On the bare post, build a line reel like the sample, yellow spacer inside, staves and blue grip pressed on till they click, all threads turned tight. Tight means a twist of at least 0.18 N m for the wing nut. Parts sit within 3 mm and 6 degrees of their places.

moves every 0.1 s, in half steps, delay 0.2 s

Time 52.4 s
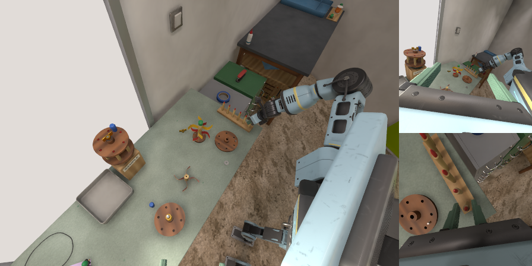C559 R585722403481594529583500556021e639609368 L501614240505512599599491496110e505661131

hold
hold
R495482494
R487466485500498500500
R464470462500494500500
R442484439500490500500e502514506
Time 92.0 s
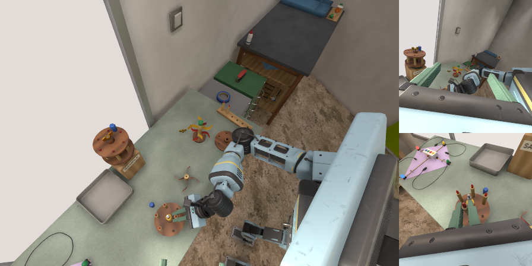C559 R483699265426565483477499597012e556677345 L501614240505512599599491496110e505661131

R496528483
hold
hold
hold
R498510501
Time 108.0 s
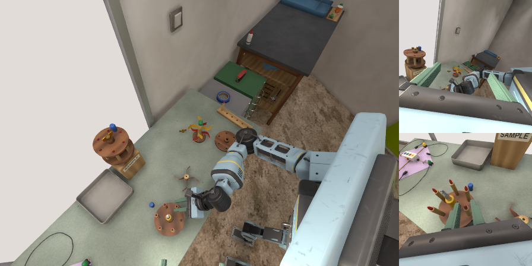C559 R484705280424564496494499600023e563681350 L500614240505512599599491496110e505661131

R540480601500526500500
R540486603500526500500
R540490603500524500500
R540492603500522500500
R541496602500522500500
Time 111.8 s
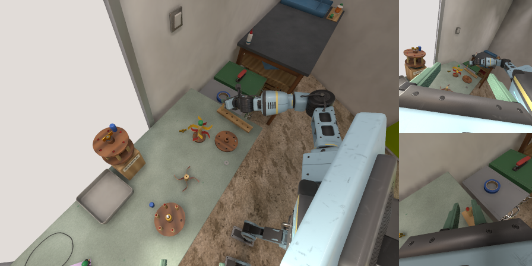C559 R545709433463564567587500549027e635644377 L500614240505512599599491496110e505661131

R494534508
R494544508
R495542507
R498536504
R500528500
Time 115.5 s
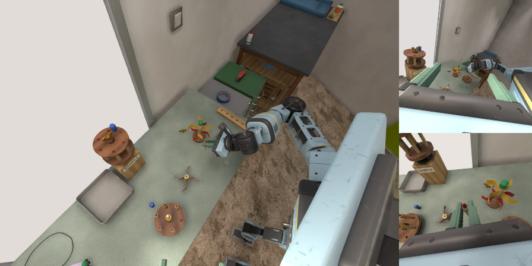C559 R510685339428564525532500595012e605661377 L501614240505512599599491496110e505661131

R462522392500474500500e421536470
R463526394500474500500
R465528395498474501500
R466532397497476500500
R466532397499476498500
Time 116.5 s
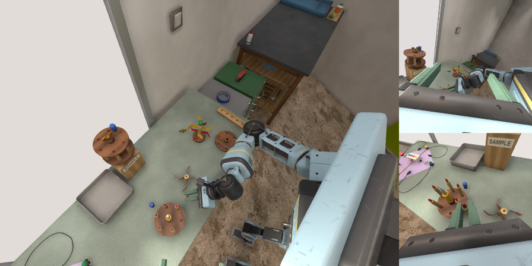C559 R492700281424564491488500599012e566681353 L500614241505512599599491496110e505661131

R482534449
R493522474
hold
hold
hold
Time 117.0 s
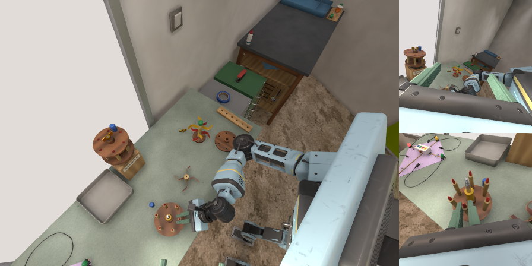C559 R487708266424564488485500599012e560685343 L500614240505512599599491496110e505661131

hold
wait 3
R501500502
hold
hold
hold
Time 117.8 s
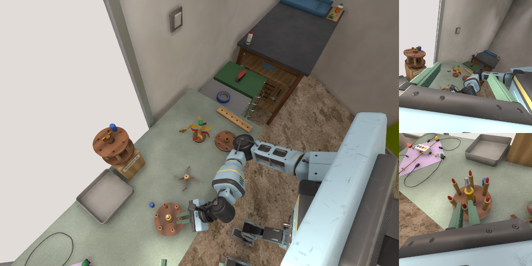C559 R487708267424564488485500599012e561685343 L500614240505512599599491496110e505661131

R500512500
R503524500
R503528500
R500526500
R500524500
R501528502
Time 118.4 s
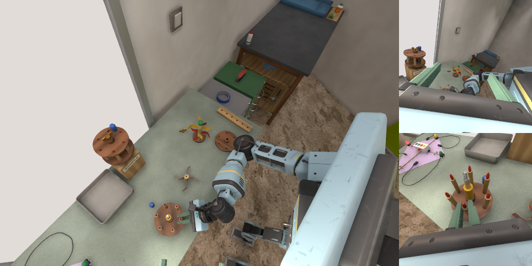C559 R487712267424564488485500599012e562687343 L500614240505512599599491496110e505661131

hold
hold
R498516501
R498506501
R497496500
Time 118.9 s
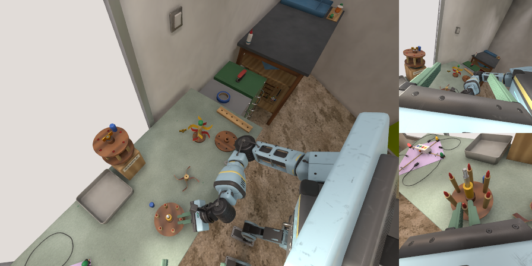C559 R488712267423562488485500599012e563688343 L501614240505512599599491496110e505661131

R497488500
R500486500
hold
hold
hold
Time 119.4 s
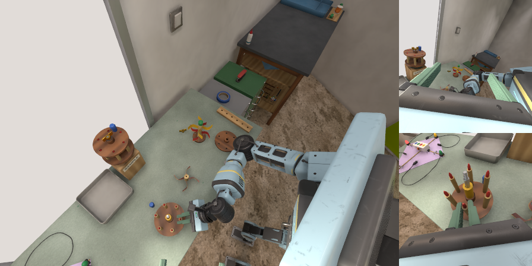C559 R487711267425565488485500599012e561687343 L500614240505512599599491496110e505661131

R500506500
R500514500501500502511
hold
hold
hold
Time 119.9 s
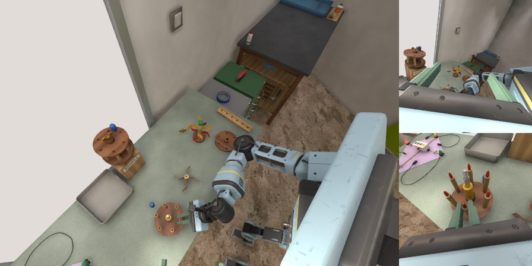C559 R487712267424564489485500599019e562687343 L501614240505512599599491496110e505661131

R503498500
R506480500
R510458505
R518454527500504500500
R527462553499508498500
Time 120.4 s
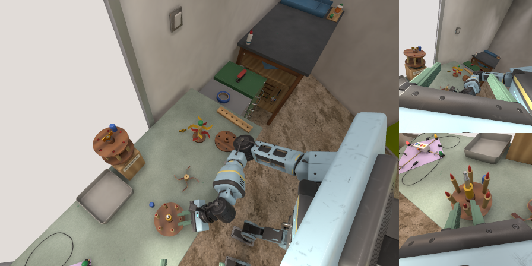C559 R489708267424564489485499599023e561686344 L500614240505512599599491496110e505661131

R530476580499518498500
R530488599500528500532
R530498604502534499500
R529500607500536497500
R531502606500536497500
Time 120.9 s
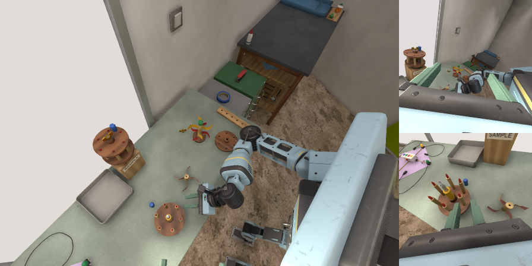C559 R495702286424565501501500600032e569682353 L501614241505512599599491496110e505661131

R534504603500536497500
R537504600500538497500
R540506598499538498500
R544508597499536498500
R547508594502536499500
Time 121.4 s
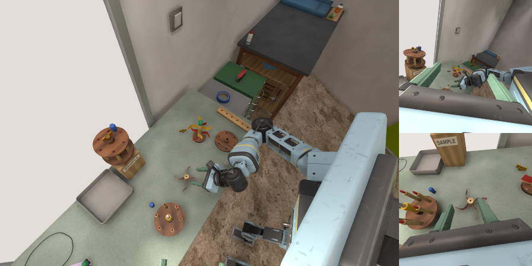C559 R505704317431567528538500593055e586679365 L500614240505512599599491496110e505661131

R552510590502536499500
R556512586499536498500
R561514585499536498500
R565514584499536498500
R569518583499538498500
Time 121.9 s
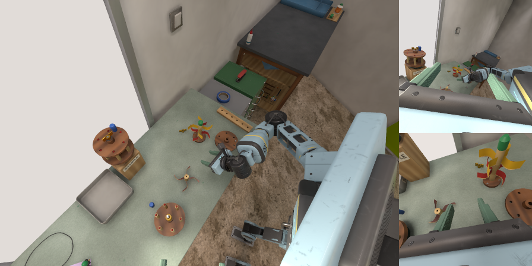C559 R518706339444568546564500577055e599675371 L500614240505512599599491496110e505661131

R572520580499538498500
R573522577499534498500
R574524576499532498500
R571530576499528498500
R564534571500520500500
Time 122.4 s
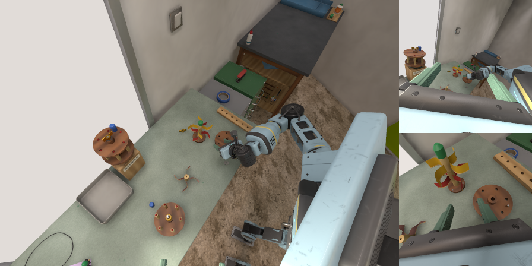C559 R537712361463570561585500552055e616667376 L500614240505512599599491496110e505661131

R549530556500510500500
R531522539
R514512519
hold
hold
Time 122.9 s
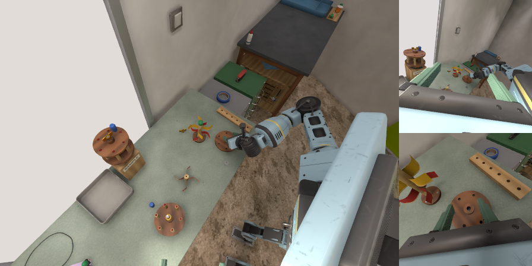C559 R550719376471570565591500541055e629655377 L501614240505512599599491496110e505661131

hold
hold
R497520503
R495542507
R495552507
R497550505502500499500
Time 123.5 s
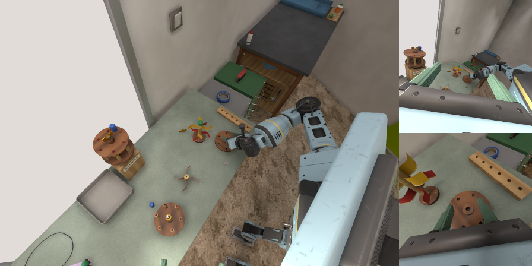C559 R550723377471571564591500541055e630656377 L501614240505512599599491496110e505661131

R498544504
R498534501
R500518500
hold
hold
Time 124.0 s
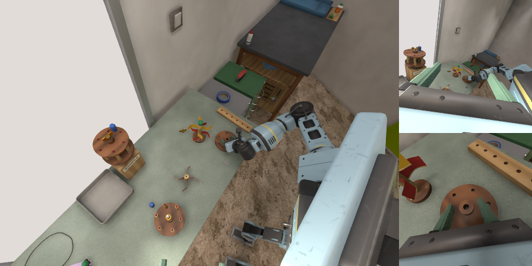C559 R549734378472570565591499540055e627663376 L500614240505512599599491496110e505661131

R500500500500500500460
R500500500500500500460
R500500500500500500460
R500500500500500500466
hold
hold
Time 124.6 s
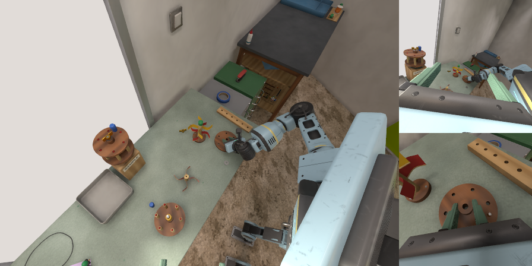C559 R549734378471570565591500541031e627663376 L501614240505512599599491496110e505661131

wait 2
R499478498
R493452495
R485426489500498500500
R477410483500496500500
R470402478500492500500
R463404476499488498500
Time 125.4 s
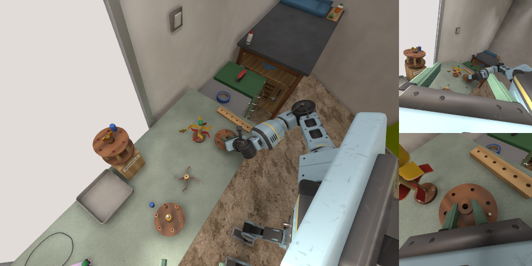C559 R547725377471570565591500541030e627660376 L501614241505512599599491496110e505661131

R455406473499482498500
R447410469500476500500
R440416467500470500500
R434424464498468501500e460496503
R431434460498466501500
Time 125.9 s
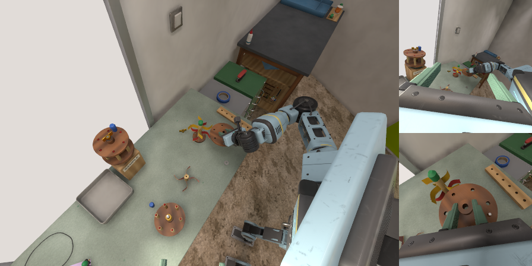C559 R537699370462571560584499554030e623656378 L501614240505512599599491496110e505661131

R429444458500464500500
R432458456500464500500
R434466454500462500500
R437476452500462500500
R440484449500464500500
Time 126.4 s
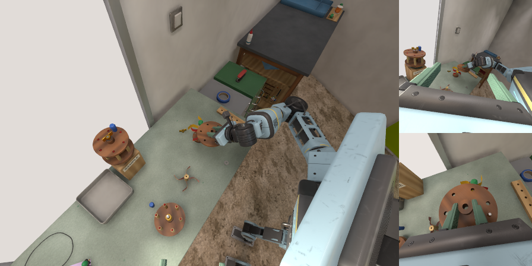C559 R517681358444571543560499580030e609658378 L500614240505512599599491496110e505661131

R443490446498464501500
R444496445498464501500
R449502441500462500500
R453504440500462500500
R453508437500464500500
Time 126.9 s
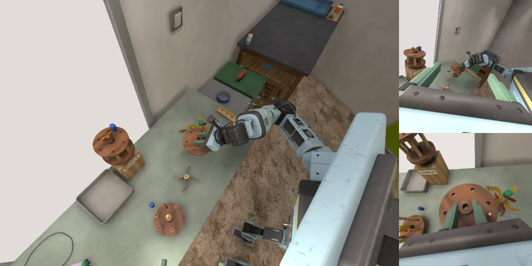C559 R502678345433571523532500595030e599661376 L500614240505512599599491496110e505661131

R456512435499464498500
R459516432499464498500
R460518429498462501500
R463522426498462501500
R464524425500464500500
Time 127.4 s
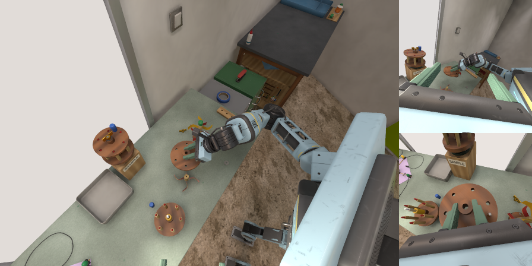C559 R490680327430571499498500600030e588665372 L500614240505512599599491496110e505661131

R460526421500466500500
R456528419500470500500
R461522433500482500500
R472514456500494500500
R486506478
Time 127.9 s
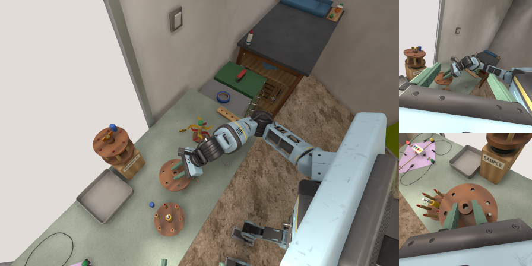C559 R479687306434571476466500594030e575670365 L500614241505512599599491496110e505661131

hold
hold
hold
R499500477
R499500450500498503500
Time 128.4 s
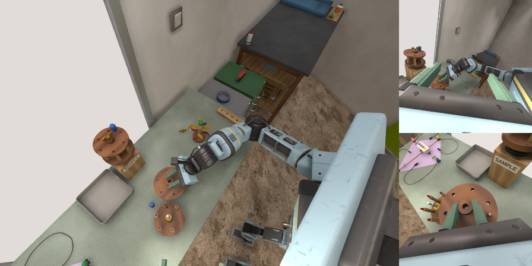C559 R476689300434571475464500593030e570671361 L501614240505512599599491496110e505661131

R500500426
R499500413498500504500
R498498406498500504500
R498500409
R500506426500498503500
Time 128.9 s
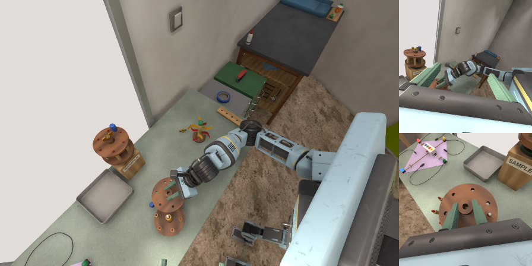C559 R476689286433570474463500593030e563673354 L500614240505512599599491496110e505661131

R499510448
R500508473
R501502492498500501500
hold
hold
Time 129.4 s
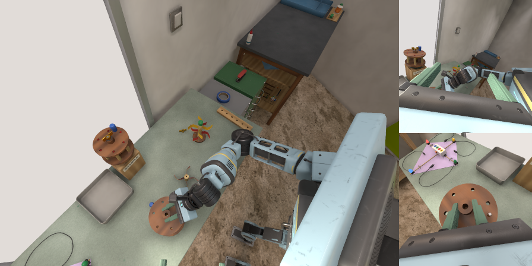C559 R475690268432568473462499593030e555676345 L500614240505512599599491496110e505661131

R500510500
R500520500
R500524500502500499500
R500522500
R500522500
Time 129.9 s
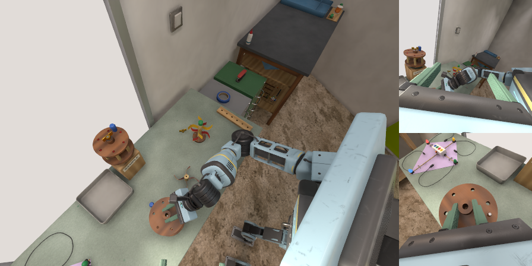C559 R475693268432568473462500593030e556678345 L500614240505512599599491496110e505661131

R501518502
R501510502
hold
hold
hold
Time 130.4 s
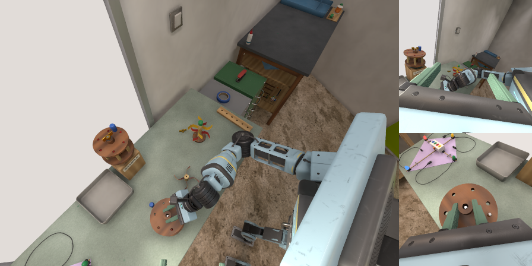C559 R476698268432568473462499593030e557679344 L500614240505512599599491496110e505661131

R500508500
R500518500
R500522500
R500520500
R500518500
R501516502
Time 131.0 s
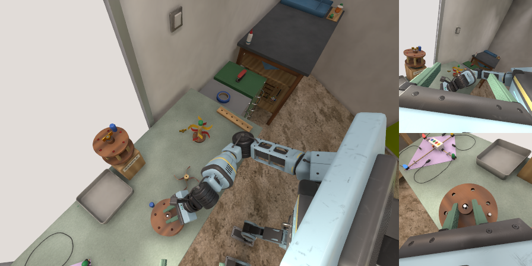C559 R475701268432568473462499593030e558681344 L500614240505512599599491496110e505661131

R501510502
hold
hold
R500502500500498500500
R500500500500496500518
hold
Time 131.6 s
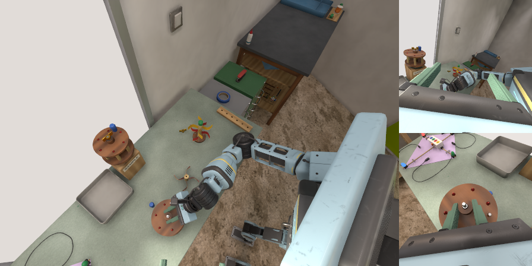C559 R476704268432568473462500593030e559682344 L501614240505512599599491496110e505661131

hold
hold
R501496502
R508476503
R519460513
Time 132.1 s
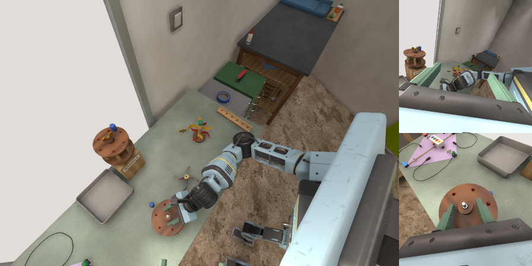C559 R476704268433568472461499592048e559682345 L500614240505512599599491496110e505661131

R533464535
R547480560500504500500
R551498580500508500500
R550514589498510501497e584502560
R552524590498510501500e592502558
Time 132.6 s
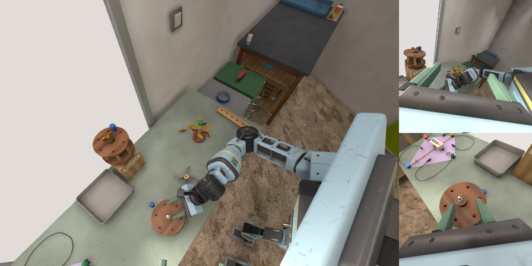C559 R482697276432568472462499592048e564679352 L500614240505512599599491496110e505661131

R552526590501510502500e596494552
R554528586501510502500e597488548
R558530585498512501500
R564536580498512501500
R566534575500510503500
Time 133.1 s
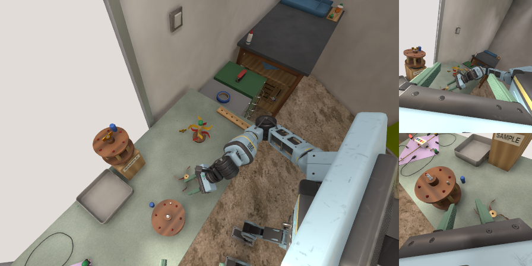C559 R496702300429567479471499596045e589677367 L501614240505512599599491496110e505661131

R572534570500510503500
R576536566500512500500
R579536561500512500500
R581534557500510503500
R583534555500510503500
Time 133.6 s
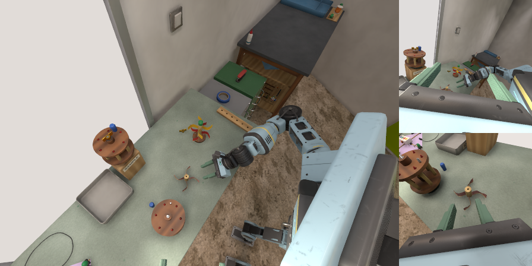C559 R517713322426566487483500598045e622664376 L501614240505512599599491496110e505661131

R586534553501510502500
R586532553501510502500
R580528550498508501500
R564520540
R545514530500502500500
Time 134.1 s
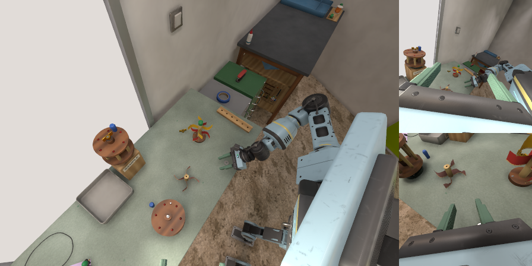C559 R540722337424564494492499600045e638644376 L501614240505512599599491496110e505661131

R523506517
hold
R498500501
hold
hold
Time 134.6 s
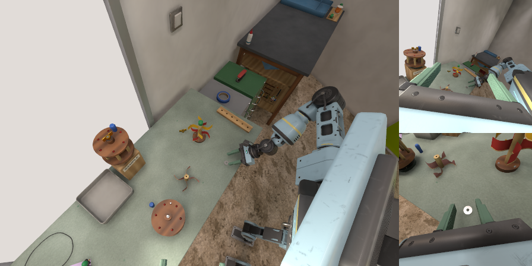C559 R548725342424565495493500600045e640638375 L501614240505512599599491496110e505661131

hold
R493524498
R485546498
R487550498
R493542498501500502500
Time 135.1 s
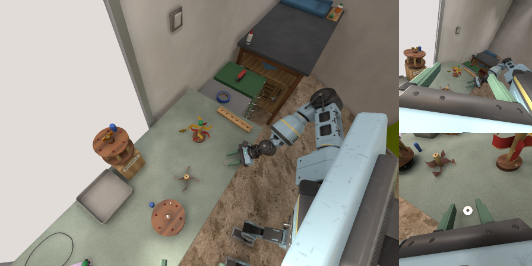C559 R547730342424565495493500600045e639644376 L501614240505512599599491496110e505661131

R499532498
R500522500
hold
R501512502499500498460
R501512502500500497460
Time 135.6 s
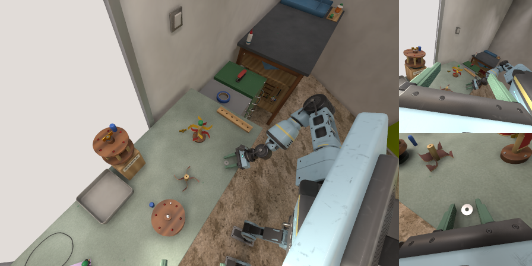C559 R546736342423563495493500600045e637650376 L501614240505512599599491496110e505661131

R501512502503500497460
R501510513504502499469
hold
hold
hold
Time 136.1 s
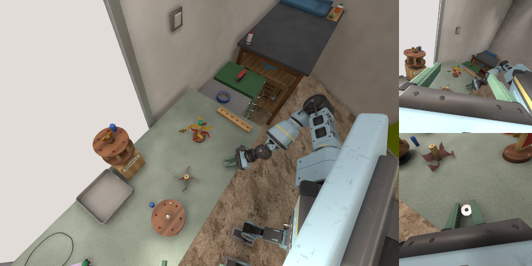C559 R546736341423563493492501600023e637650376 L501614240505512599599491496110e505661131

hold
hold
R495492504
R485472498
R456454480502500499500
R434452464502498499500
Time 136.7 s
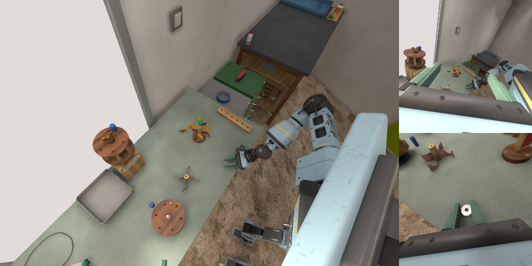C559 R545735341423564495493500600023e637649376 L500614241505512599599491496110e505661131

R422454453
R420454450499498498500
R422456446499496498500
R423456442e428556496
R426456440
